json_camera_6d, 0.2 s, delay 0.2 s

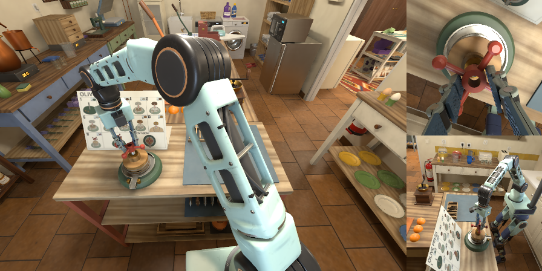R -294 35 646, -1 72 69, 76 -44 47, 36. Base. Camera 658, 0 -72 -70
{"arm": {"position": [-0.294, 0.035, 0.646], "rotation": [-0.646, -0.534, 0.546, 0.763, -0.440, 0.473], "gripper": 0.036}, "base": [0.000, 0.000, 0.000]}

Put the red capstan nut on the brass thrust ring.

{"arm": {"position": [-0.294, 0.037, 0.648], "rotation": [-0.643, -0.537, 0.546, 0.766, -0.438, 0.470], "gripper": 0.026}, "base": [0.000, 0.000, 0.000]}
